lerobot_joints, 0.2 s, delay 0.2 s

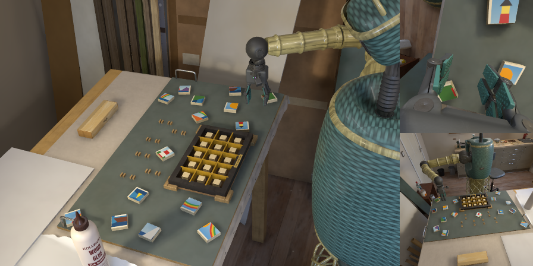R joints 171 95 8 124 -95 -92 -60, 518 -506 998, -1 0 -100, 100 6 -1, 60. Torso joints 716. Base. Camera 86 961 2073, 34 -70 -63, -92 -38 -8
{"j1.pos": 170.8, "j2.pos": 95.1, "j3.pos": 8.0, "j4.pos": 124.3, "j5.pos": -94.5, "j6.pos": -92.0, "j7.pos": -59.9, "grip.pos": 54, "t1.pos": 716.1, "forward.pos": 0.0, "left.pos": 0.0, "turn_left.pos": 0.0}

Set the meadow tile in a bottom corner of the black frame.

{"j1.pos": 165.8, "j2.pos": 101.0, "j3.pos": 16.7, "j4.pos": 123.8, "j5.pos": -97.9, "j6.pos": -97.9, "j7.pos": -69.8, "grip.pos": 54, "t1.pos": 716.4, "forward.pos": 0.0, "left.pos": 0.0, "turn_left.pos": 0.0}
